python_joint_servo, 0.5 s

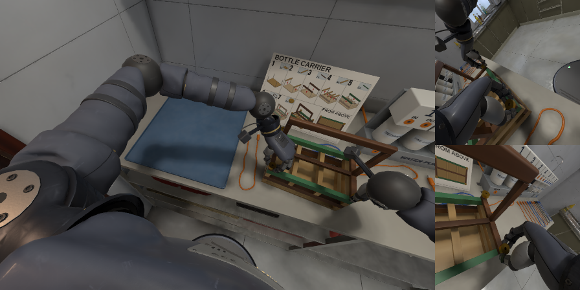R joints 57 61 -76 129 34 -102 111, 440 -295 136, 0 0 -100, 68 -73 0, 17, tips 15 30 124, 24 63 126, 7 61 125, -10 43 56, -22 42 51. L joints 84 25 -102 96 109 -48 -47, 441 -30 136, 0 0 -100, 28 96 0, 18, tips 16 -29 125, 24 -62 126, 6 -61 125, -10 -42 56, -22 -42 51. Torso joints 744. Base. Head 25 55. Camera 115 30 644, 52 24 -82, 42 -91 0
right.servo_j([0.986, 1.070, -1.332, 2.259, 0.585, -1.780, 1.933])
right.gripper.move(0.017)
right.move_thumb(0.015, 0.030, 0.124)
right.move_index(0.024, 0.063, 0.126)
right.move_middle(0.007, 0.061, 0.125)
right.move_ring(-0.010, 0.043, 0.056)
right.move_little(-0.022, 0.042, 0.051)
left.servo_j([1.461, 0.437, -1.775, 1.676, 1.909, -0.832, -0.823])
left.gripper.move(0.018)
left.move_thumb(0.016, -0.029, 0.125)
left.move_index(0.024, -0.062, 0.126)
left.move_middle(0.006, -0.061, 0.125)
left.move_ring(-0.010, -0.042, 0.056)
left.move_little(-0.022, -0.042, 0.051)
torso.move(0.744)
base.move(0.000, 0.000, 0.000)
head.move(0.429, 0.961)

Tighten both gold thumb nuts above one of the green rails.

right.servo_j([0.975, 0.957, -1.281, 2.178, 0.660, -2.000, 2.166])
right.gripper.move(0.002)
right.move_thumb(0.019, 0.039, 0.122)
right.move_index(0.022, 0.055, 0.123)
right.move_middle(0.006, 0.058, 0.124)
right.move_ring(-0.011, 0.043, 0.056)
left.servo_j([1.395, 0.366, -1.669, 1.536, 2.011, -1.085, -1.172])
left.gripper.move(0.003)
left.move_thumb(0.015, -0.043, 0.121)
left.move_index(0.023, -0.055, 0.124)
left.move_middle(0.006, -0.059, 0.124)
left.move_ring(-0.010, -0.043, 0.056)
left.move_little(-0.021, -0.042, 0.051)
torso.move(0.743)
head.move(0.431, 0.959)
